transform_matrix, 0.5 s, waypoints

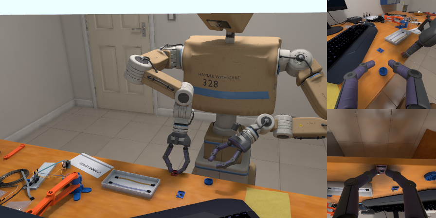R 404 -136 16, 40 -2 -92, 2 100 -1, 18, tips 0 -18 146, 0 16 146. L 409 21 86, 64 -64 -42, -71 -71 0, 30, tips 0 23 146, 0 -23 147. Camera 1277 153 672, -86 -32 -40, -34 94 -4
right matrix: -0.915 0.019 0.402 0.404 0.014 1.000 -0.017 -0.136 -0.403 -0.010 -0.915 0.016; gripper: 0.018; thumb: 0.000 -0.018 0.146; index: 0.000 0.016 0.146
left matrix: 0.297 -0.706 0.643 0.409 -0.300 -0.708 -0.639 0.021 0.906 -0.003 -0.422 0.086; gripper: 0.030; thumb: 0.000 0.023 0.146; index: 0.000 -0.023 0.147

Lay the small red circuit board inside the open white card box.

right matrix: -0.916 0.020 0.400 0.404 0.015 1.000 -0.014 -0.135 -0.400 -0.006 -0.916 0.040; gripper: 0.002; thumb: 0.000 -0.014 0.145; index: 0.000 0.013 0.145
left matrix: 0.297 -0.706 0.643 0.409 -0.302 -0.708 -0.639 0.021 0.906 -0.004 -0.423 0.086; thumb: 0.000 0.024 0.147
